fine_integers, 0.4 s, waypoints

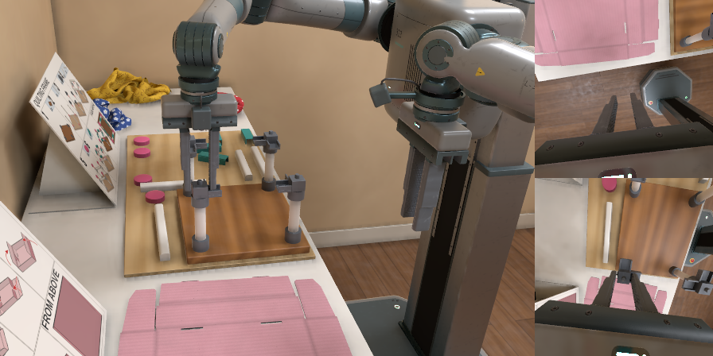R 620 197 174, 1 0 -100, -100 1 -1, 35. L 313 449 221, 0 0 -100, -2 -100 0, 31. Base. Camera 713 1100 640, -21 -87 -45, -97 22 4
61997,19745,17439,-22096,22289,-94,3513,31311,44950,22083,31409,-307,43,3081,0,0,0

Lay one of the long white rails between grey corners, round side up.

62111,19602,18800,-22109,22304,-93,4176,31329,44960,22076,31406,-306,41,3081,7,0,0
